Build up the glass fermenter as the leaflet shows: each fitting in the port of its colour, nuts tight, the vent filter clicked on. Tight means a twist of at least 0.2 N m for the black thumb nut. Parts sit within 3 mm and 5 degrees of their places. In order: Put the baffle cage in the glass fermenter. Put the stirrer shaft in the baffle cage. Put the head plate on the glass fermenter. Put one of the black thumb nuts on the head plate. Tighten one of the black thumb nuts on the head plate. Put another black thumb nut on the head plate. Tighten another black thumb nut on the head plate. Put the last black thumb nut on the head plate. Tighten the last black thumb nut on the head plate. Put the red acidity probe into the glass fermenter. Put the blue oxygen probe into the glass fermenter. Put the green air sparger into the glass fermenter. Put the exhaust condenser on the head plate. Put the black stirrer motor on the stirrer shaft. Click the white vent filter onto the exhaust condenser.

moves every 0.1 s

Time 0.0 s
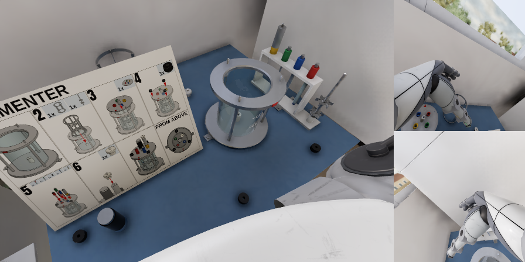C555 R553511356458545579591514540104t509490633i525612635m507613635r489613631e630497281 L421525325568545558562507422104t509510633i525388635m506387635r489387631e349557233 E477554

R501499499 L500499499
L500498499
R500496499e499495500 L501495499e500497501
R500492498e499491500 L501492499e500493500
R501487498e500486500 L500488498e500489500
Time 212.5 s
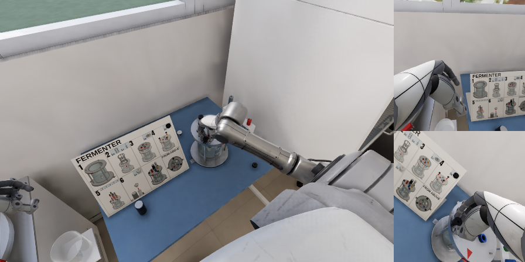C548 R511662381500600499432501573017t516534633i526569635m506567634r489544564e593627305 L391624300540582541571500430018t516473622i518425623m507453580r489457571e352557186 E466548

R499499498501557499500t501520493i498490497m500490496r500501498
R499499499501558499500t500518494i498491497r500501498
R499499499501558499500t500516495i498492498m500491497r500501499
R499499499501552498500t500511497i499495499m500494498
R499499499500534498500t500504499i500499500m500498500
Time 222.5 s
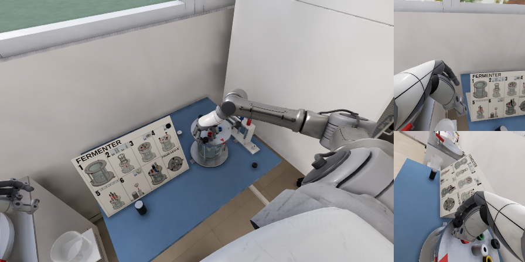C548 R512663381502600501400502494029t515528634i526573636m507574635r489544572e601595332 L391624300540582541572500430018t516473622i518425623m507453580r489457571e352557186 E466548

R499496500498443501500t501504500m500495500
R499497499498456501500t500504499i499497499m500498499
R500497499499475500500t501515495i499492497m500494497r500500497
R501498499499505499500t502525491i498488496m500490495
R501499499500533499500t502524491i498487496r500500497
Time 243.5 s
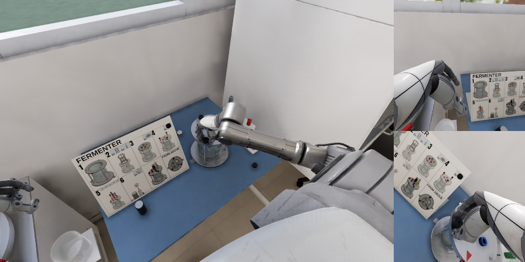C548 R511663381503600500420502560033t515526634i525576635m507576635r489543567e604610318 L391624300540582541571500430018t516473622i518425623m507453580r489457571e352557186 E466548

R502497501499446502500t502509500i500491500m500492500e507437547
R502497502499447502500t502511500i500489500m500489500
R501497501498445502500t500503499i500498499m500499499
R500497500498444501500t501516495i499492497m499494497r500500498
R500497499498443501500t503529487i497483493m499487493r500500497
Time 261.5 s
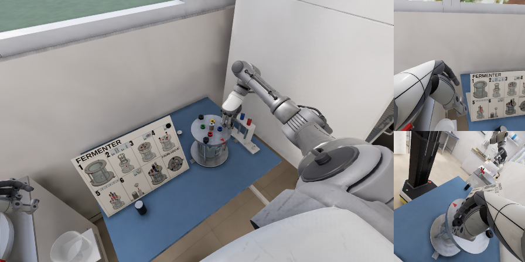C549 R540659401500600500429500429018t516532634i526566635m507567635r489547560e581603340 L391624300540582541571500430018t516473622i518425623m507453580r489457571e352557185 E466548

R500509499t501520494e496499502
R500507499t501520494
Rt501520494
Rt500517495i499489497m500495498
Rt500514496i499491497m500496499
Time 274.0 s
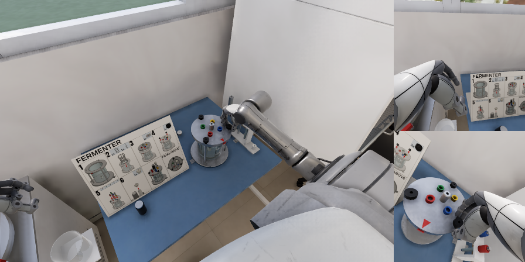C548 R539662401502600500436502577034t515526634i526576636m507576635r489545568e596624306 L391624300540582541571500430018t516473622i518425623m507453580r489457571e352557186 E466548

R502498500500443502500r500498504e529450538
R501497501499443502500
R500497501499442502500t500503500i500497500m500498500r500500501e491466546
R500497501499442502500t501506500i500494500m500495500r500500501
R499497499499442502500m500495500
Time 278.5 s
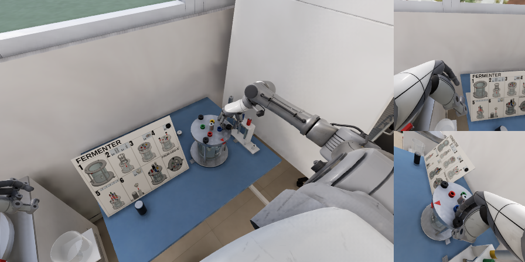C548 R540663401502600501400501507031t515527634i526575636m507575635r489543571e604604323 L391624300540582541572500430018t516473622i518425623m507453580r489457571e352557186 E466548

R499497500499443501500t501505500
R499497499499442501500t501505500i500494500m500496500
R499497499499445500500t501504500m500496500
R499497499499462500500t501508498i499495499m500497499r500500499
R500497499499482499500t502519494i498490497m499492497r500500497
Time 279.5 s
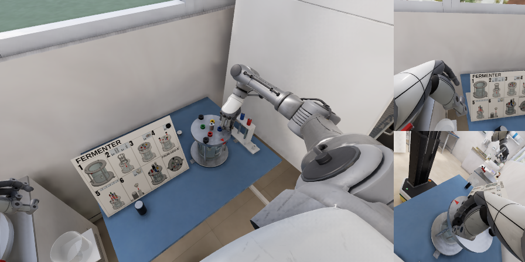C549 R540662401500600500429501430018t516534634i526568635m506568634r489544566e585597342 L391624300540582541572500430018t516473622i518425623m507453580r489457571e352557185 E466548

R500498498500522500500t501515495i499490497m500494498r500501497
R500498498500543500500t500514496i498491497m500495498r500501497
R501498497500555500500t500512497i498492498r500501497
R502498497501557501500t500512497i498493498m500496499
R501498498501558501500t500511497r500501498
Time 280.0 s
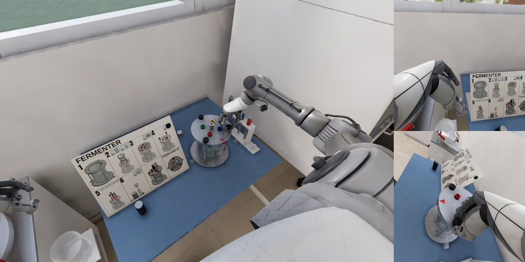C549 R540662401502600499400502492019t516534634i526569636m506569635r489545562e600601328 L391624300540582541571500430018t516473622i518425623m507453580r489457571e352557185 E466548

R500498498501558501500t500510497m500496499e525519458
R499498498501557501500t500509497i499493498r500501499
R499498498502557501500t499508498m500497499r499501499e494541460
R499498498502557500500t499508498i499494498
R499498498502558500500t499508498
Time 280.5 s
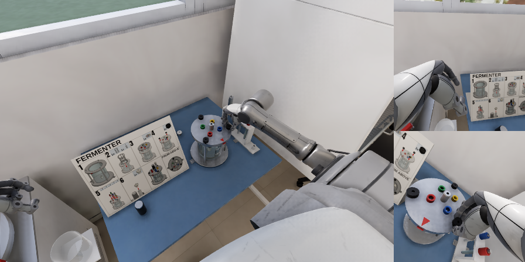C548 R539663401500600498440501580019t516533634i526569636m507569635r489546560e603617309 L391624300540582541571500430018t516473622i518425623m507453580r489457571e352557185 E466548

R499498498501558499500t499508498
R499498499501558499500t499509498
R499498499501558498500t499509497i499493498
R499498499500558498500t499510497
R499498499500558498500t499510497
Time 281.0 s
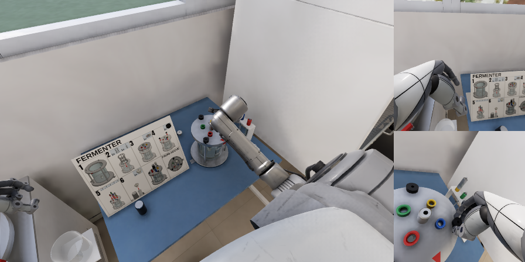C548 R540663401498600499536501593019t516533634i526568635m507569635r488546560e574636304 L391624300540582541572500430018t516473622i518425623m507453580r489457571e353557186 E466548

R499498499500554498500t499507498i499495499
R499498499500538498500t500503500i499499500m500499500
R500498499500514498500t500501500i500501500m500501500
R501498499500483499500t500499500i500501500e519499497
R502499499500458499500i500501500m500501500
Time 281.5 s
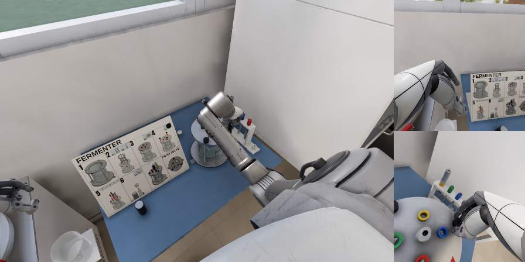C549 R540662401499600500572500569022t515532634i526570636m507570635r488546560e560638307 L392624300540582541571500430018t516473622i518425623m507453580r489457571e353557185 E466548

R502499499500446500500t500499500i500501500m500501500
R502499499500443500500t500497500i500503500m500503500e566485490
R501499499500442501500t499495500i500506500m500506500r500499503
R501500499500441501500m500504500r500499506
R501499499500442502500i499503500r500499507
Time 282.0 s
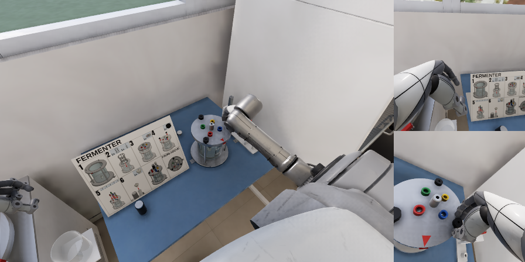C548 R539663401502600499472501596033t515526634i526576636m507575635r488545564e591629304 L391624300540582541571500430018t516473622i518425623m507453580r489457571e352557186 E466548

R501498499500442502500r501499506
R502498499500442502500r501499505
R502498500499442502500r501499504e523447539
R502498501499443502500
R500497501499443502500t500502500i500497500m500498500
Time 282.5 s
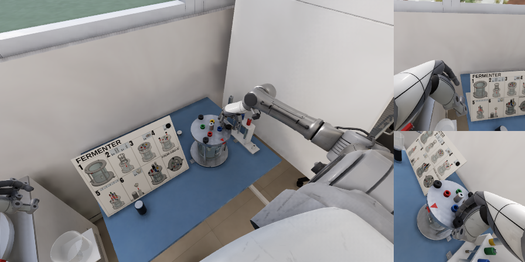C548 R540663401502600500404502527033t515526634i525575636m507575635r490544571e607604320 L391624300539582541572500430018t516473622i518425623m507453580r489457571e352557186 E466548

R500496500499443502500t501505500i500494500m500495500
R499496500499442501500t501505500i500494500m500495500
R499497499499442501500t501505500i500494500m500495500
R498497499499446501500t500503499i500497499m500498499
R499497499499463500500t501513496i499493497m500494497r500500498
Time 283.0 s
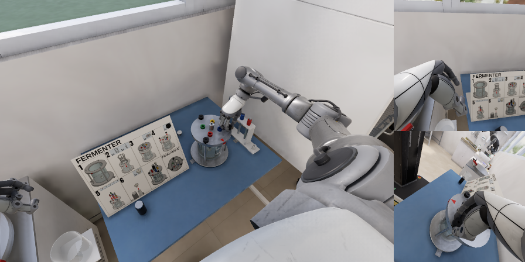C549 R540662401499600501423500436022t515531634i526569636m507570635r490544571e590596339 L391624300540582541572500430018t516473622i518425623m507453580r489457571e352557185 E466548

R500497499499482499500t502522493i498489496m500491496r500500497
R501498498499494499500t502523492i498488496m500490496
Rt502527489i498486495m499489495r500500497
Rt502526489r500500497
Rt502526490i498485495m499488495r500500497
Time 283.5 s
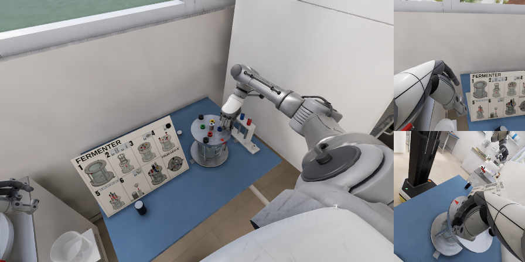C549 R540662401500600500429500430017t516534633i525568635m506568634r490544566e585595342 L391624300540582541572500430018t516473622i518425623m507453580r489457571e352557185 E466548

R500498498500503500500t502524491i498486496r500500497
R500498498500522500500t502524491m500489496r500501497
R500498498500543500500t501522492i498488496m500490496r500501497
R501498498501555500500t501520493i498489496m500492497r499501497
R501498498501558500500t501518494i498490497m500493497
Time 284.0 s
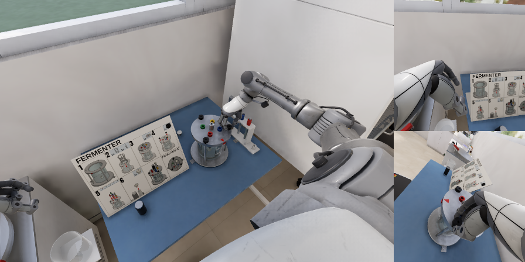C549 R540663401501600500404501472018t516534633i526568635m506568634r489545562e597598333 L391624300540582541571500430018t516473622i518425623m507453580r489457571e352557185 E466548

R501498498501558500500t500516495i499491497m501493498r499501498e537512459
R500499498501557501500t500515496
R500498498501558501500t500515496m500493498r500501499e515527459
R499498497502557501500t500514496i498491498
R499498498502557500500t500514496i498492498e478552463
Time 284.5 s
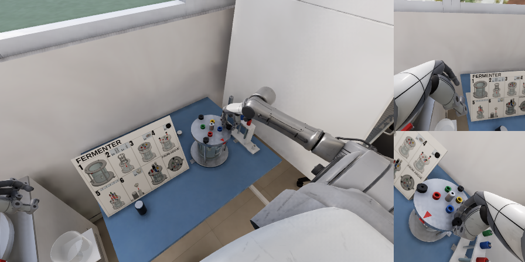C549 R540662401501600498432502573018t516534634i526569635m506568635r489546560e608608314 L391624300540582541571500430018t516473622i518425623m507453580r489457571e352557185 E466548

R499498498502558500500t500513496i498493498m500494498
R499499498501558500500t500511497m500495498
R499499499501558499500t499510497i499494498
R499498499501558498500t499509497m500496498
R499498499500558498500t499510497
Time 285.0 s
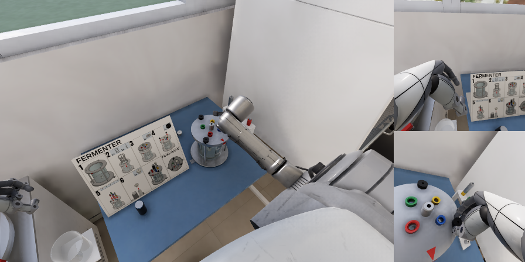C548 R540663401499600499527501596019t516533634i526568635m507568635r489546560e584632304 L391624300540582541572500430018t516473622i518425623m507453580r489457571e353557186 E466548

R499499499500558498500t499511497
R499498499500555498500t500509498i499495499e435507520
R499498499500537498500t500503499i500499500m500499500
R500498499500514498500t500499500i500501500m500501500
R501498499500483499500
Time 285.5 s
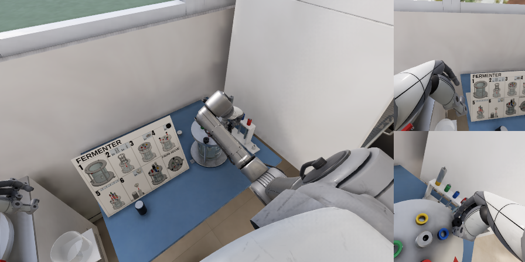C549 R539662401499600500577500564022t515532634i526569635m507569635r489546560e560637309 L391624300540582541571500430018t516473622i518425623m507453580r489457571e353557185 E466548

R501499499500458499500t500499500i500501500m500501500
R502499498500445500500t500499500i500501500m500501500e563490486
R502499499500442500500t500497500i500503500m500503500
R502499499500442501500t499495500i500506500m500505500r500499503
R501499499500442501500r500499506
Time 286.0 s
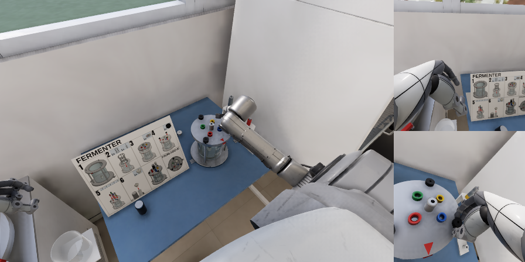C548 R539662401502600499492501600030t515527634i526574635m507574635r489546561e587630305 L391624300540582541571500430018t516473622i518425623m507453580r489457571e352557186 E466548

R501499499500442502500i499503500r500499507
R501498499500442502500r500499506
R501498500499443502500r500499505
R502498500499443502500r501499504e521443540
R502498501499443502500
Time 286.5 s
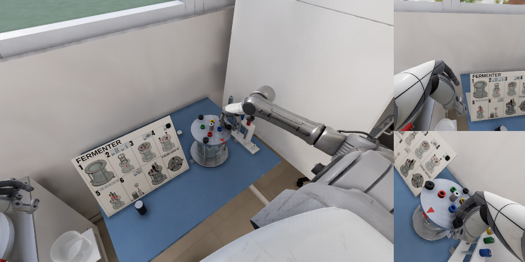C548 R539663401502600500411502546033t514526634i525576635m507575635r489544570e609604317 L391624300540582541572500430018t516473622i518425623m507453580r489457571e352557186 E466548

R501497501499443502500t500501500i500498500m500499500
R500496500499442502500t501505500i500495500m500496500
R499496499499442502500
R498497499499442501500i500495500m500496500
R498497500499445500500t501503500i500496500m500496500
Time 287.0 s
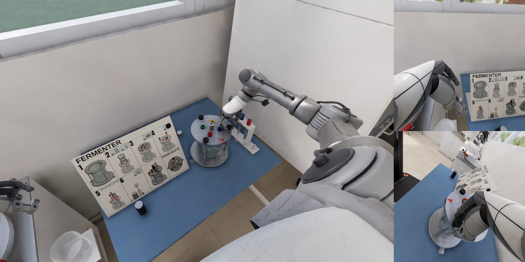C549 R540663401500600501414501449024t515531634i525571636m507571635r490544571e595595337 L391624300539582541572500430018t516473622i518425623m507453580r489457571e352557185 E466548

R499497499499463500500i500498500m500499500
R499497499499482500500t501514496i499493498m500495498r500500498
R501498498499494499500t502526490i498487495m499490495r500500497
Rt502525490
Rt502524491m500490496r499500497
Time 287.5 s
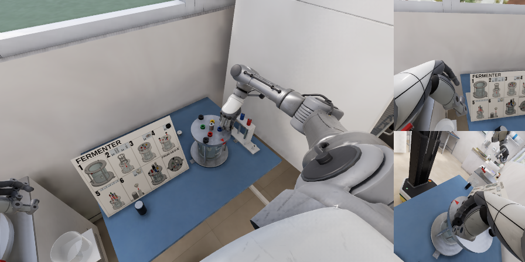C549 R540663401500600500429500429018t516534633i525569635m506568634r490544568e586594343 L391624300540582541571500430018t516473622i518425623m507453580r489457571e352557185 E466548

Rt502526490i498486495m500489496r499500497
R499498498500504500500t502527489i498485495m500489495r500500497
R500498498500523500500t502528489i498484495m500487495r500501497
R500498498500543500500t502526491i498485496m500489496r500501497
R501498497501555500500t502524492i498487496m500490497r500501497
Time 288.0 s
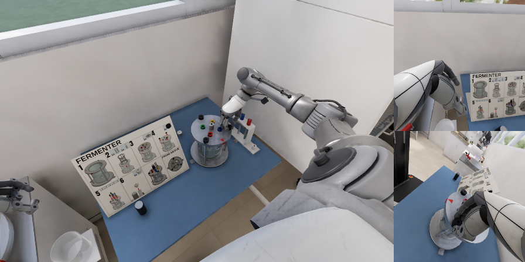C549 R540663401501600500408501462018t516534633i526568635m507568634r489545563e593595338 L391624300540582541571500430018t516473622i518425623m507453580r489457571e353557185 E466548

R501498497501558500500t501522492i498488496m499491496r500501497
R501499498501558500500t501518494i498491497m499493497
R501499498501558501500t500513496i499492498m499494498r500501498e530512462
R500499498501557501500t500511497i499493498m500495499r500501499
R499498498502557501500t500511497e501540461
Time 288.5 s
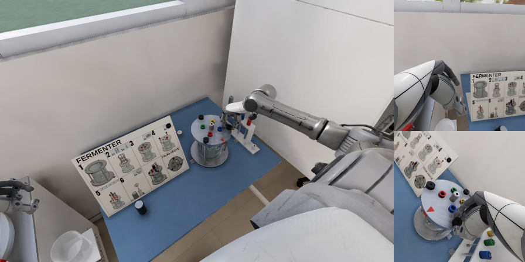C548 R540663401501600498419502559019t516534634i526569636m506568635r489546560e611600319 L391624300540582541571500430018t516473622i518425623m507453580r489457571e352557186 E466548

R499499498502557501500t500511497
R499499498502558500500t500511497m500495498
R499499498501558499500t500510497i498494498m500496498
R499499499501558499500t500510497
R499499499501558499500t500510497
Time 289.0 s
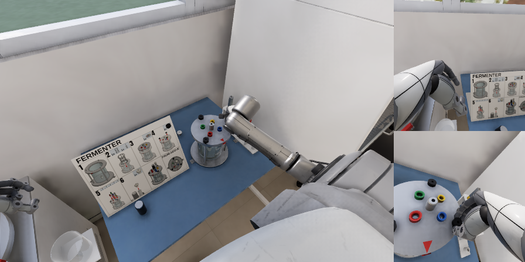C548 R539663401499600499496501600019t516533634i526569635m507568634r489547560e594626306 L391624300540582541572500430018t516473622i518425623m507453580r489457571e352557186 E466548

R499498499501558498500t500513496i499493498m500495498
R500498499500558498500t500516495i499491497m500494498
R500498499500555498500t500513496i499493498m500495498
R499498499500537498500t500504499i499498500m500499500
R499498499499514498500t500499500i499501500m500501500
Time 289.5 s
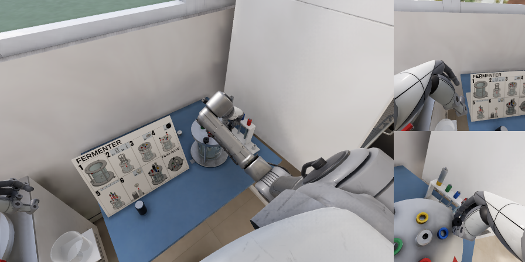C549 R539662401499600500578501563020t516533634i526569636m507569635r489547560e563636310 L391624300540582541572500430018t516473622i518425623m507453580r489457571e353557185 E466548

R501498499500483499500i500501500e519496499
R502499499500459499500t500499500i500501500m500501500
R503499499500446500500t500499500i500501500
R502499499500442500500t500497500i500503500m500503500e566479491
R501499499500442501500t499495500i500505500m500505500r500499503
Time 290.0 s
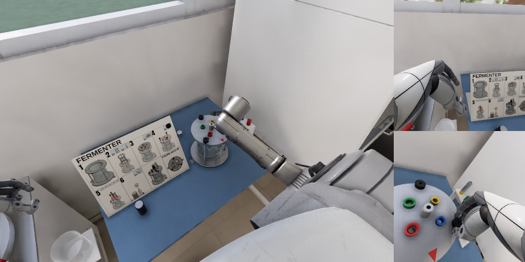C548 R539663401501600499522500597024t515531634i526571636m507571635r489547560e584631306 L391624300540582541571500430018t516473622i518425623m507453580r489457571e352557186 E466548

R501499499500442501500r500499505
R501499499500442502500r500499506
R501498499500442502500r500499506
R502497500500443502500r500499505
R502498500499443502500r500498504e518441540
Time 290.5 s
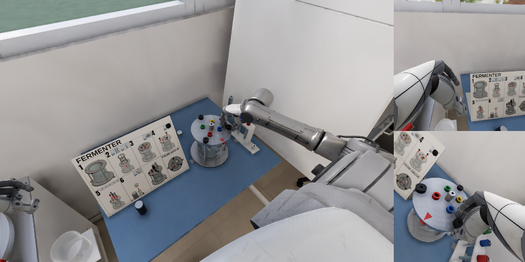C548 R539663401503600500422502563033t515526634i526576636m507575635r489545569e610606315 L391624300540582541571500430018t516473622i518425623m507453580r489457571e352557186 E466548

R502498501499443502500r500499503
R501497501499443502500t500501500i500497499m500499500
R500496500499443502500t501504500i500494499m500496500
R499496500499442502500i500495500
R498496500499441501500t501504500m500496500
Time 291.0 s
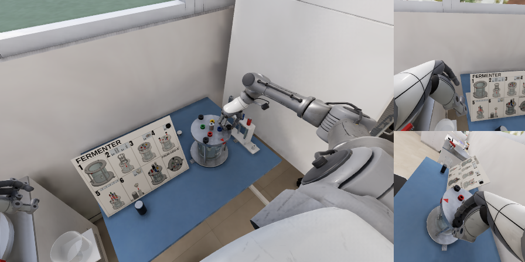C549 R540663401500600501405500468026t515530634i526571635m507572635r489544571e601593334 L391624300539582541572500430018t516473622i518425623m507453580r489457571e352557185 E466548

R498497499499445500500t500503500i500502500m500496500
R499497499499463499500t500503500i500502500m500496500
R500497499499482499500i500497500m500499500
Rt501516495i499489498m499493497r500500498
Rt502526490i498484495m499488494r500500497
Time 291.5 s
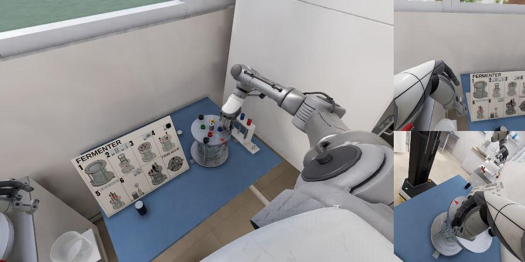C549 R540662401500600500429500430020t516532634i526569635m507569635r489544571e587592343 L391624300540582541571500430018t516473622i518425623m507453580r489457571e353557185 E466548

Rt501519494i498490497m500492496r500500497
Rt502521493i498488496m500490496r500500497
R500498498500503500500t501519494i498489497m500491497r500500497
R500499498500522500500t501519494r500500497
R500499498500543500500t501518494i499490497m500492497r500501497
